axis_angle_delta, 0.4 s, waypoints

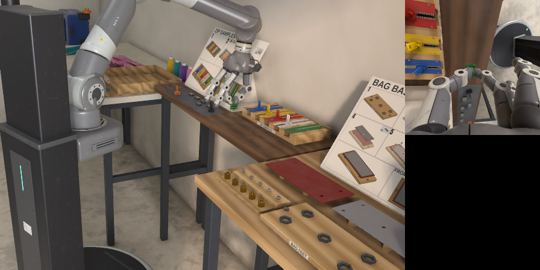R 531 -245 940, -12 5 -99, -94 31 13, 0, tips 0 -10 175, 30 95 177, 0 9 178, -30 95 176. Camera -727 -1152 1406, 72 59 -37, 65 -76 5

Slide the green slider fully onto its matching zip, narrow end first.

position: -3.8 -13.8 -0.1; rotation: -0.04 0.16 -0.99 2.2; gripper: 0.0; thumb: 0.0 1.9 -1.0; index: 0.0 0.0 0.0; middle: 0.0 -3.3 -2.0; ring: 0.0 0.0 0.0
